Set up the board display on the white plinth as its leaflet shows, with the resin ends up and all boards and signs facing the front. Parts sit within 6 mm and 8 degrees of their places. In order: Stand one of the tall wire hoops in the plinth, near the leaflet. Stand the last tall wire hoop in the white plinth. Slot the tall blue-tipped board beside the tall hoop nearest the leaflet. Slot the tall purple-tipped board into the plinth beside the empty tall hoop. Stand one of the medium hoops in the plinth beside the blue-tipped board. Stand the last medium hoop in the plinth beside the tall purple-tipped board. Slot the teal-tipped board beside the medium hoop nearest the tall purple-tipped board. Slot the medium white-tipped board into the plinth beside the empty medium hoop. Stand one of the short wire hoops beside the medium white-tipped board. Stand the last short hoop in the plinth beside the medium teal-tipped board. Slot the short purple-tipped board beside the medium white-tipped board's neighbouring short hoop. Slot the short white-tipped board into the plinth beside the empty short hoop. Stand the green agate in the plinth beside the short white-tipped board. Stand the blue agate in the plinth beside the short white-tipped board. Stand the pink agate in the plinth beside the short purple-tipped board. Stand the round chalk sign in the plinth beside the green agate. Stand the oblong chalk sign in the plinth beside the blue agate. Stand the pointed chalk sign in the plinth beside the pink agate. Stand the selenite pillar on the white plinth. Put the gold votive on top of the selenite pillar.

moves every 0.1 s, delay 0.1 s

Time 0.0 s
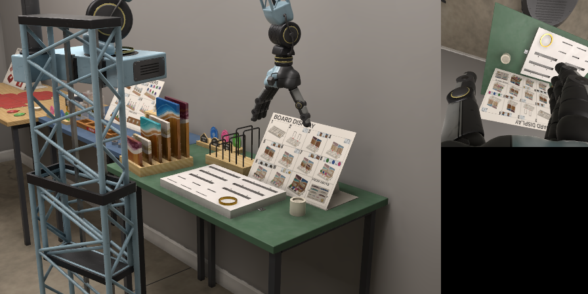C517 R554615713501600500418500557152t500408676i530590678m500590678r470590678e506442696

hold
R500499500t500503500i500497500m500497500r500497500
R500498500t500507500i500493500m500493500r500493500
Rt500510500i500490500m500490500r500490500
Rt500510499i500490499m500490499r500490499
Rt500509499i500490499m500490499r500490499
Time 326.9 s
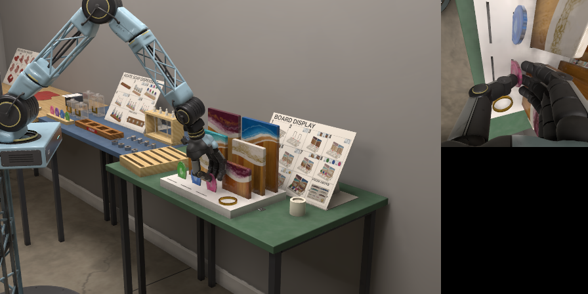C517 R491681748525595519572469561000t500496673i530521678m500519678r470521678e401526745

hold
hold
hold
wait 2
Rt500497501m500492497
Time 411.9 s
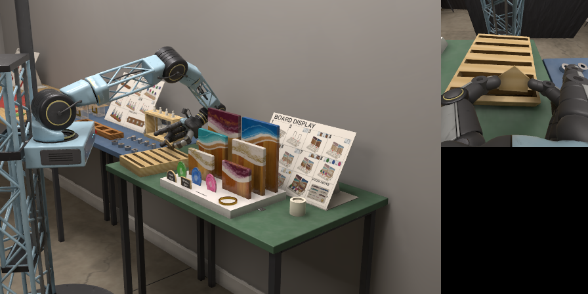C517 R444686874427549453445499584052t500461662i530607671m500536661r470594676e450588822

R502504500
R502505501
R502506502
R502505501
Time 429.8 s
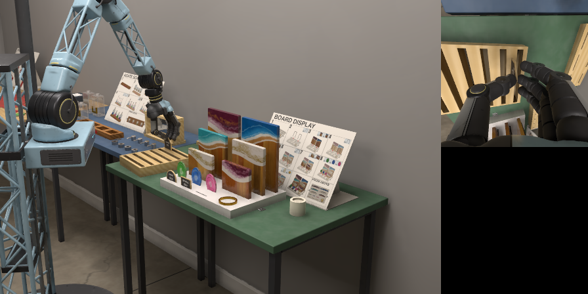C517 R440676872522597511580476555000t500493672i530519678m500514677r470519678e381514816

R500503500
R500503500
R500502499
R500502499
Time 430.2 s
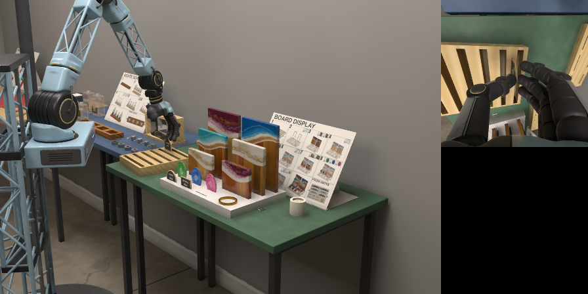C517 R440678872522597511580476555000t500493672i530519678m500514677r470519678e382515817

R500500500
hold
hold
hold
hold
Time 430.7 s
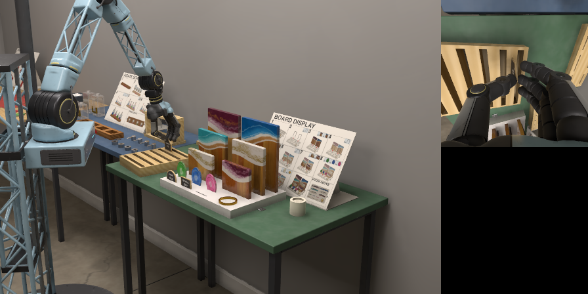C517 R440678872522597511580476555000t500493672i530519678m500515678r470519678e382515817

hold
Rt500499501m500492497
Rt500500501m500498499
Rt500500499m500501500
Rt500500499i500501500r500501500
Ri500502500m500501500r500502500
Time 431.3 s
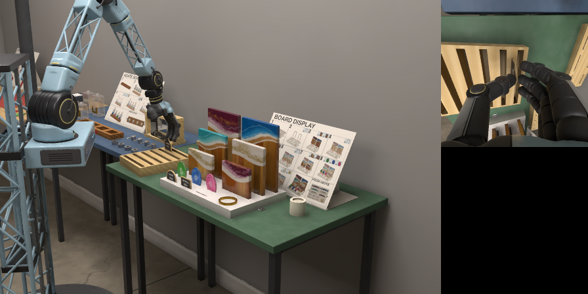C517 R440678872522597511580476555001t500492673i530519678m500516678r470519678e382515817

Rt500499500i500502500r500502500
Rt500498500i500502500m500501500r500502500
Rt500498500i500501500m500501500r500501500
Ri500499500r500499500
Rt500494502i500498500
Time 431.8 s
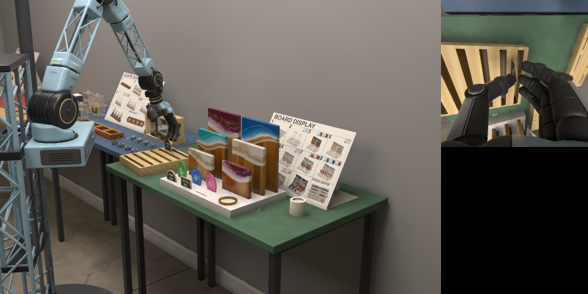C517 R440678872522597511580476555005t500490672i530521678m500517678r470522678e382515817

Rt500492502m500501500r500498500
R501501500500500502500t500492502r500498500
R501502500499500504500t500494502i500499500
R502503500499500504500
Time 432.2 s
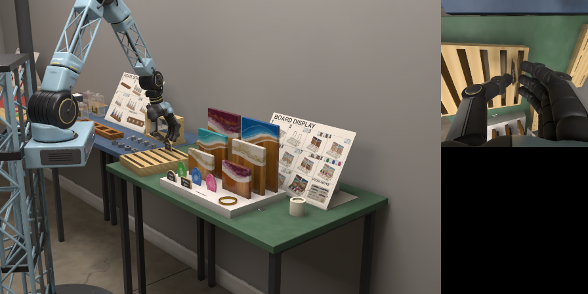C517 R440678872520597510580478555012t500483674i530519678m500518678r470519678e383515817

R501503501500500504500t500497501
R501503500500500504500
R502503499500500503500
R501501500500500502500
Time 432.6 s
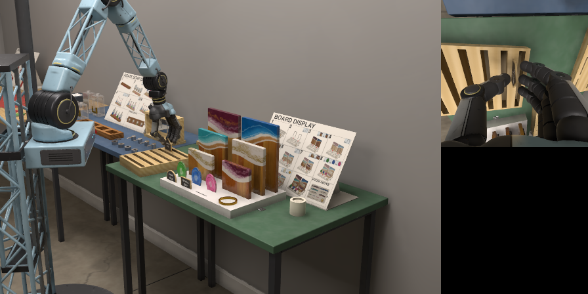C517 R441680872515598510582482555016t500480675i530519678m500518678r470519678e388516816

hold
R500500500
hold
hold
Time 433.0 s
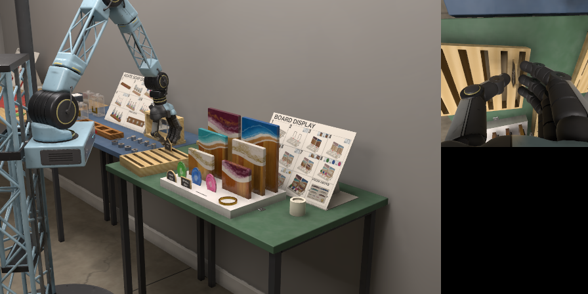C517 R441680872514599510582483555016t500479675i530519678m500518678r470519678e390516815

hold
Rt500512498m500490497
hold
Rm500490497
Rt500506499m500491497
Rt500508498m500490496
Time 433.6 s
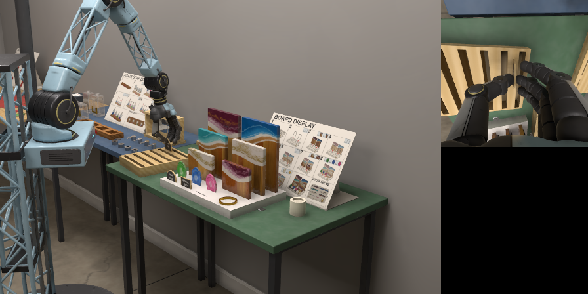C517 R441680872514599510582483555001t500488674i530519678m500512676r470519678e390517815

Rt500511497m500489495
Rt500513496
Rt500514496m500488495
Rt500513495m500488495
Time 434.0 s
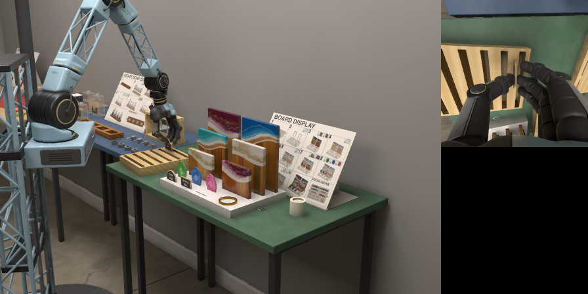C517 R441680872514599510582483555000t500490675i530519678m500512676r470519678e390517815

Rm500488495
hold
hold
R500491499
R500482499
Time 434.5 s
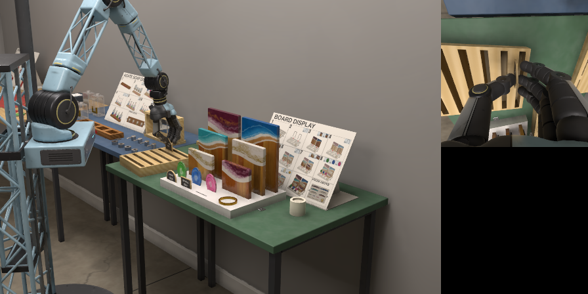C517 R441680872514599510582483555000t500492675i530519678m500514677r470519678e390517815

R501477495
R501479490
R503482481
R504485471
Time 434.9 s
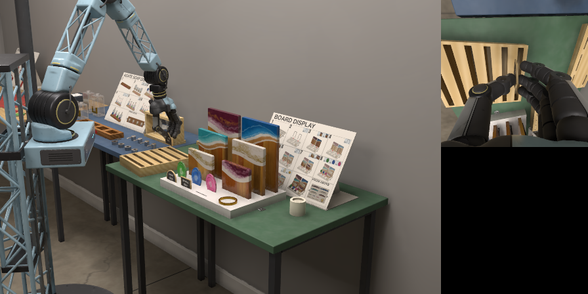C517 R441672870514599510582483555000t500492675i530519678m500514677r470519678e387512809

R506488460499499501500
R507490453
R508491448
R508490446500499501500
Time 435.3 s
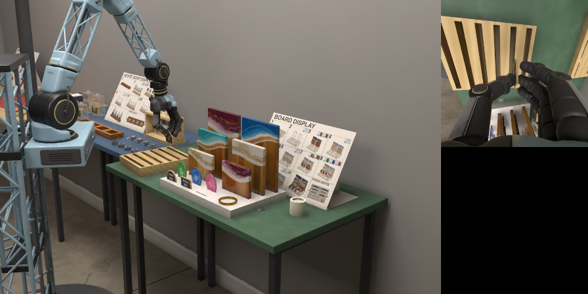C517 R443667855513599509581484556000t500492675i530519678m500514677r470519678e386506798

R509490446500498501500
R509490446
R508491446499499501500
R508492446499499501500
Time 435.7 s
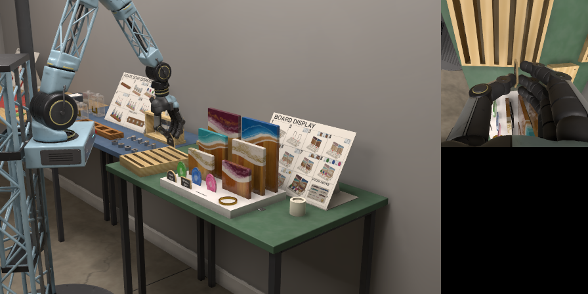C517 R447663832512599510580484558000t500493675i530519678m500515677r470519678e385501782

R510493446499498501500
R512494446
R515496446499499501500
R517499447499499501500
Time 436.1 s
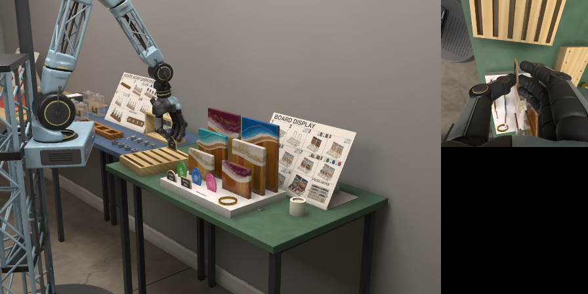C517 R451660809511599510579485559000t500493675i530519678m500515677r470519678e383498770

R520502448499498501500
R523503450
R526504451499499500500
R527506452499499500500
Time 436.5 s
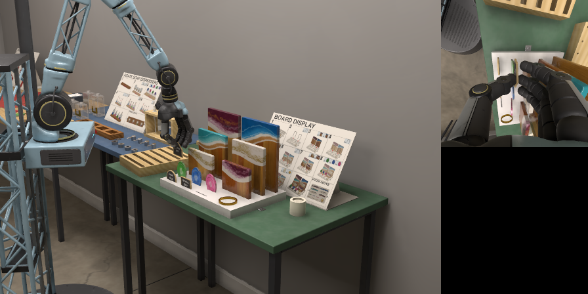C517 R459660787510599510578486561000t500493675i530519678m500515677r470519678e386498762

R528508453499499500500
R529510453499499500500
R529512454499499500500
R528515455499499500500e530513486
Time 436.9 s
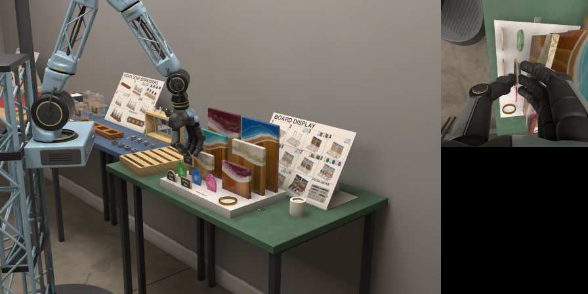C517 R471663767509599509577487563000t500493675i530519678m500515677r470519678e396502756

R524518458499499500500
R519520463
R513521471
R509520480
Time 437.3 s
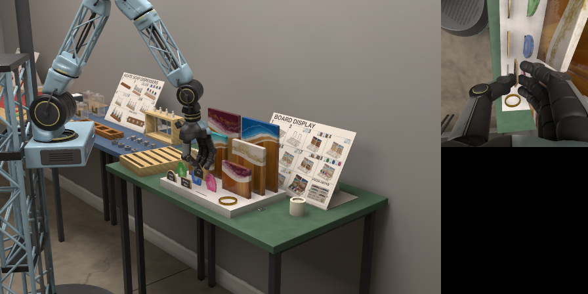C517 R481670749508599509576488564000t500493675i530519678m500515677r470519678e409508748

R505517490
R502512495
R500507498
R500503499
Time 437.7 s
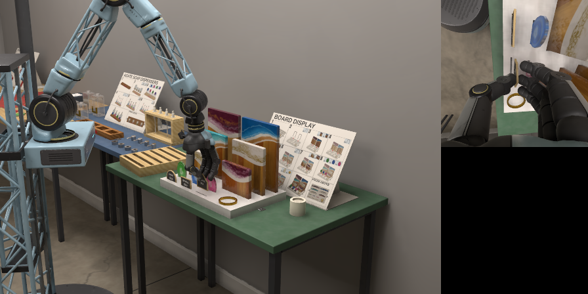C517 R484678743509599508576488564000t500493675i530519678m500515677r470519678e416512744

R500501500
hold
hold
R499502499
R498505498501500499500
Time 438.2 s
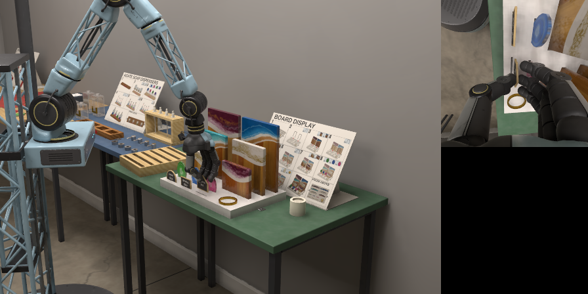C517 R484678743509599508576488564000t500493675i530519678m500515677r470519678e416512744

R497507497502500498500
R498507497502500498500
R498506498
R499504500501500499500
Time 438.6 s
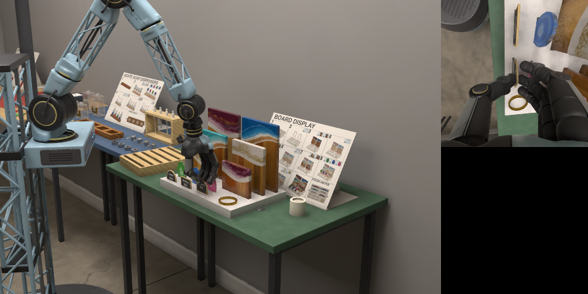C517 R483681742511599510576485564000t500493675i530519678m500515677r470519678e417513741

R499502500
hold
R499501499
R498500498
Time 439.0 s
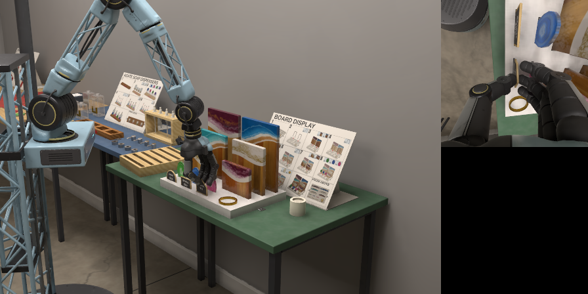C517 R482682742512599511576484563000t500494674i530519678m500515677r470519678e417513739

R497500497
R497501498
R498501498
hold
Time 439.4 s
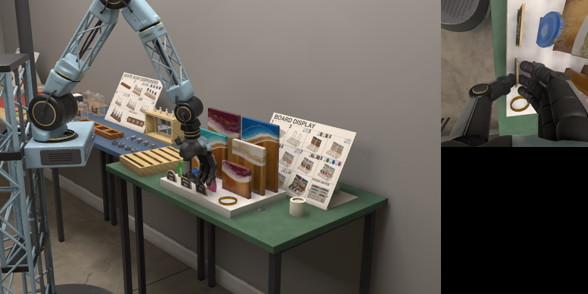C517 R481682741512599511576484563000t500494674i530519678m500515677r470519678e417513738

R499500499
hold
hold
hold
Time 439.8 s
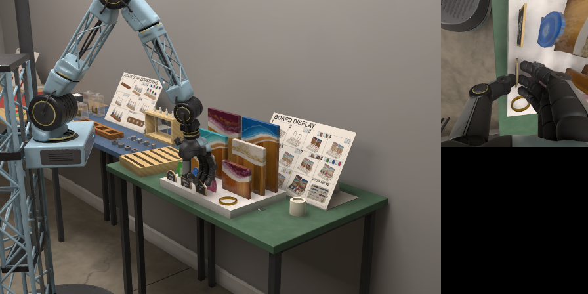C517 R481682741512599511576484563000t500494675i530519678m500515677r470519678e416513738

R500500501
R501501502
R502502502
R503503502
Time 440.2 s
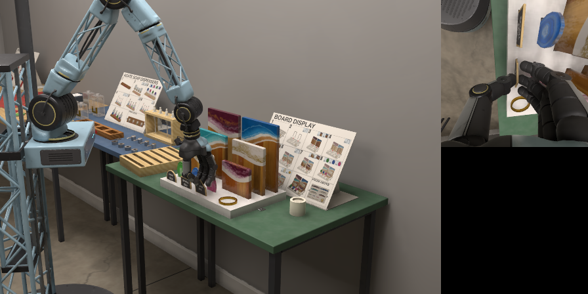C517 R481682741512599511576484563000t500494675i530519678m500515677r470519678e417513738

R503504501
R501505501
R500505500
R500506500
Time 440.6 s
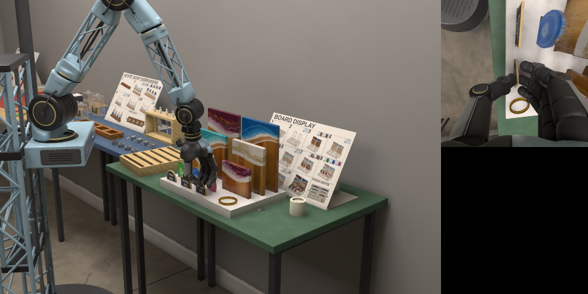C517 R482684742512599511576484563000t500494675i530519678m500515677r470519678e418514738

R500505500
R500500500
hold
R500500500
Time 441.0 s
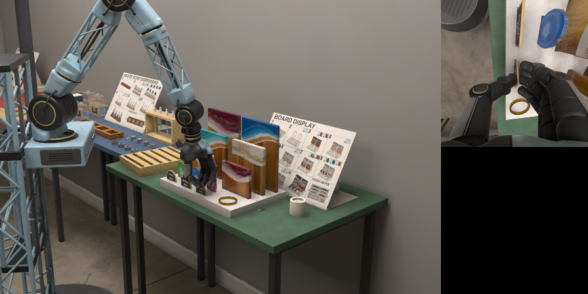C517 R482685742512599511576484563000t500494674i530519678m500516677r470519678e419515738

hold
hold
hold
R500499500t500498499m500487495
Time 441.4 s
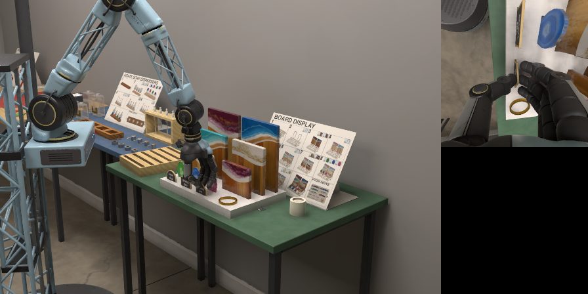C517 R482685742512599511576484563000t500494674i530519678m500516677r470519678e419515738

Rt500499500m500495498
R500499500t500501500m500501500
Rt500502499i500501500r500501500
Rt500501499i500502500m500502500r500502500
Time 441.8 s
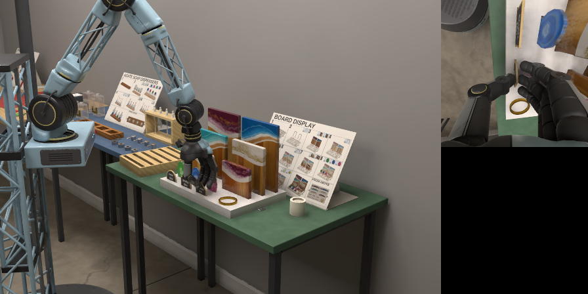C517 R482684742512599511576484563002t500492675i530519678m500516678r470519678e419515738

Rm500501500
Rt500498500i500503500m500502500r500503500
Rt500492501i500505500m500506500r500505500
Rt500488501i500504500
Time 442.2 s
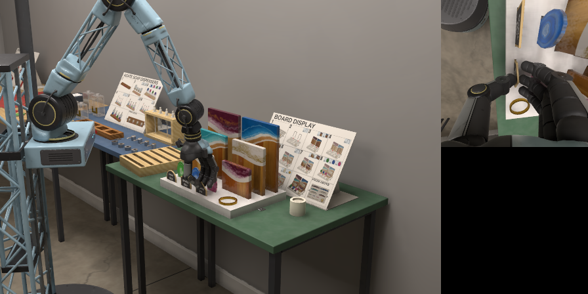C517 R482684742512599511576484563005t500491674i530522678m500519678r470522678e419515738

Rt500489501i500502500m500503500r500502500
R500498500i500499500m500499500
R500494500i500498500r500498500
R499489499t500498500i500497500m500498500
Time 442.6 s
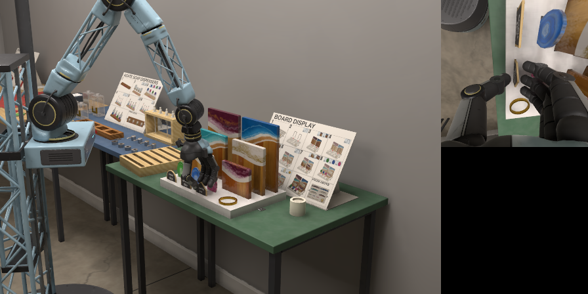C517 R482684742512599511576484563019t500480675i530524678m500522678r470525678e419515738

R499486499i500497500m500498500r500497500
R499488499i500497500r500497500
R500494500r500497500
hold
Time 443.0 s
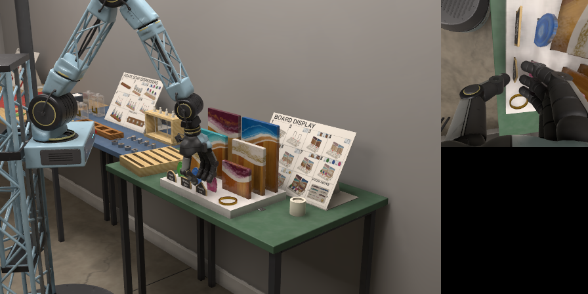C517 R482679741512599511576484563018t500479675i530521678m500520678r470521678e415512739

hold
hold
R505494494t500496500i500504500m500504500r500504500
R510489489500499500500t500492500i500507500m500507500r500507500
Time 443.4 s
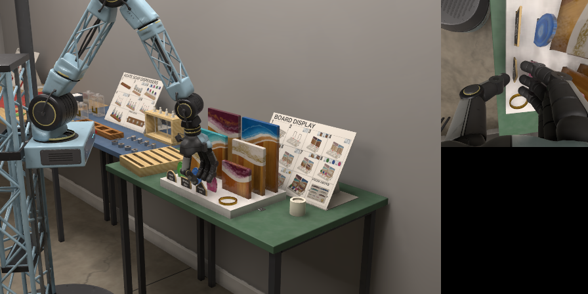C517 R482679741512599511576484563019t500478675i530520678m500520678r470520678e415512739

R515486485500497500500t500489500i500510500m500510500r500510500
R518485484499495500500t500488500i500511500m500511500r500511500
R523482481499491500500t500488500i500512500m500512500r500512500
R527480478498487500500t500488500i500512500m500512500r500512500
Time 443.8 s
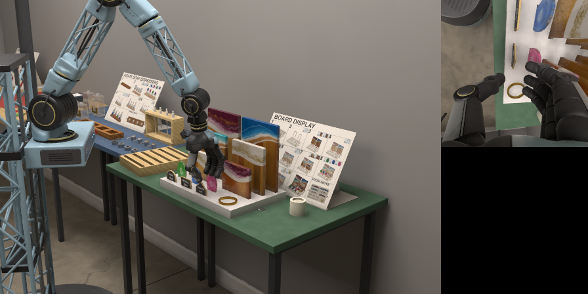C517 R489673735511599511572485568041t500467676i530531678m500531678r470531678e413511738

R530479476498484500500t500488500i500512500m500511500r500511500
R532480478498483500500t500489500i500510500m500510500r500510500
R531483479498482500500t500493500i500506500
R531485481498481500500
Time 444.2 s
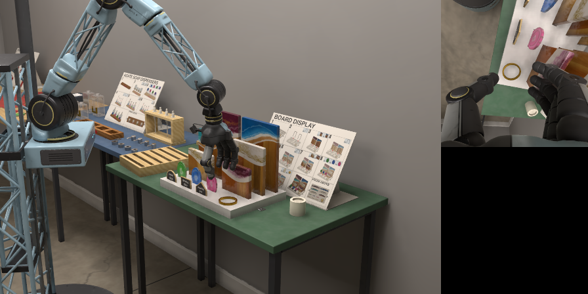C517 R501664725508599510554487583067t500454676i530545678m500544678r470544678e415513733

R530488482498482500500m500501500
R530491484498482500500
R530494486498482499500
R530497487498482499500
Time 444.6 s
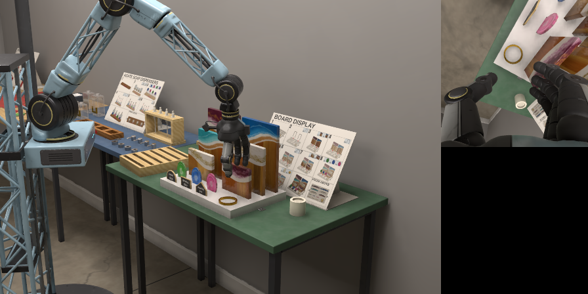C517 R514659718505599509530490595071t500452676i530546678m500546678r470547678e420518728

R530499489498481500500
R530501490498481500500
R531505492498482499500
R531507494497482499500
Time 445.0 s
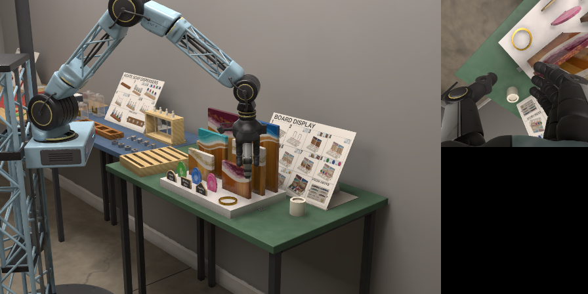C517 R526659713503600508502492600071t500452676i530546678m500546678r470547678e428525723

R531509496497482499500
R532511499498482499500
R532513499498482499500
R532514500498482500500e525529500
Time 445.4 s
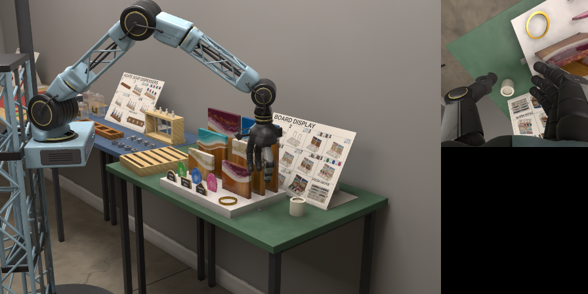C517 R540663712502600505476495597071t500452676i530546678m500546678r470547678e437536720

R533516503498482499500
R535517504498482499500
R536518505498482499500
R536520505498483499500
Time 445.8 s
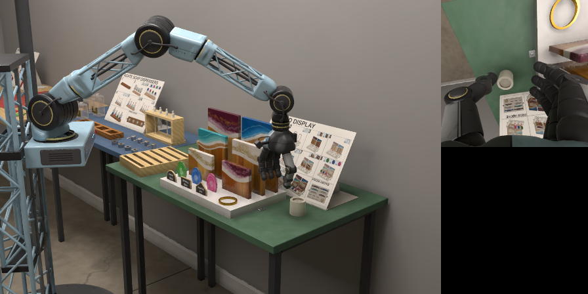C517 R554669712500600503451498587071t500452676i530546678m500546678r470547678e448549719

R533520505498486499500
R528519505498490499500
R521517503
R514515502
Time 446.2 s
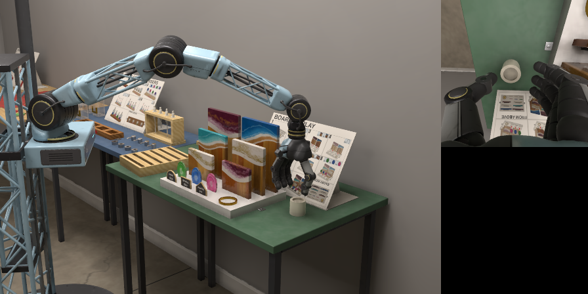C517 R567678714500600500436500577071t500452676i530546678m500546678r470547678e458566721

R507511501500500499500
R502506501
hold
R500501500
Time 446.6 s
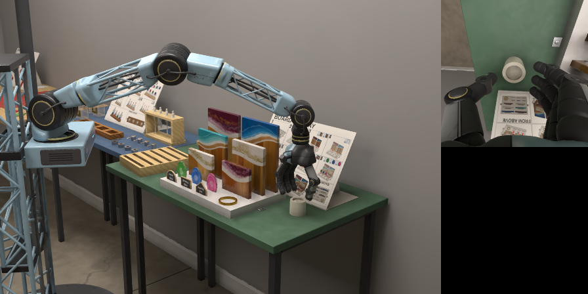C517 R570682715501600500436500576071t500452676i530546678m500546678r470547678e461572722

hold
hold
hold
R499502500
R499504500
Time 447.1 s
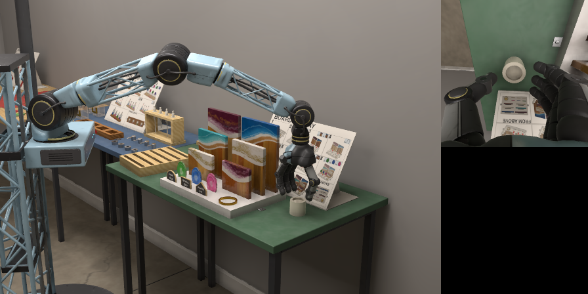C517 R570682715501600500436500577071t500452676i530546678m500546678r470547678e461572722

R500506499
R500506499
R500506500
R499505500
